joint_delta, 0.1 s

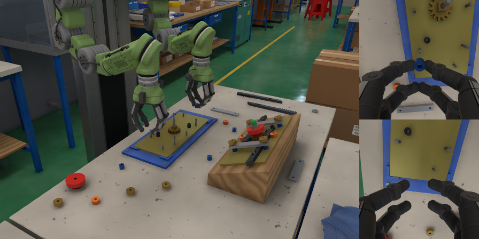R joints -5 -19 76 57 118 150 95, 479 -161 110, 0 0 -100, 88 48 0, 26, tips 18 -21 146, 18 21 147, -18 21 147, -18 -21 147. L joints -16 -30 87 55 57 -144 86, 441 96 112, 0 0 -100, -98 -22 0, 9, tips 18 13 146, 18 -13 146, -18 -6 144, -18 6 144. Torso joints 708. Base. Camera 1236 -672 598, -68 57 -45, 64 77 0

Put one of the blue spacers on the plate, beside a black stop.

R500501499500501500500500t500500500i500500500m500500500r500500500 L498509466511478529480491t500489495i500517493m500510495r500490495 B500500500
